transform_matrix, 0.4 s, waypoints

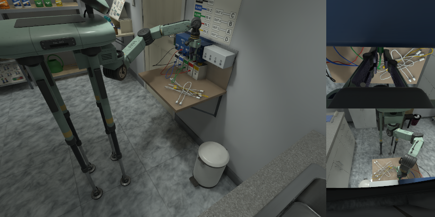R 827 -20 997, 7 0 -100, 3 -100 0, 13. Base. Camera -9 -960 1495, 41 66 -63, 86 -51 2
matrix: 0.998 0.026 0.066 0.827 0.026 -1.000 0.003 -0.020 0.066 -0.001 -0.998 0.997; gripper: 0.013
base: 0.000 0.000 0.000

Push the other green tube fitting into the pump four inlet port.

matrix: 0.998 0.011 0.066 0.836 0.011 -1.000 0.002 -0.018 0.066 -0.001 -0.998 0.997; gripper: 0.000
